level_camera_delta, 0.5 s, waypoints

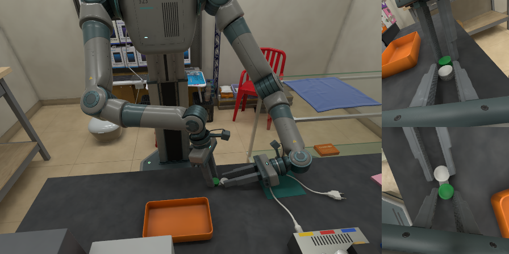R 62 611 494, 23 97 -10, -40 0 -92, 30. L 113 610 491, -95 30 -5, 1 21 98, 31. Base. Camera 630, -2 60 80, 100 3 0

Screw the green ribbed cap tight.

R501500501500524500497 L500500500500500500490 B500500500
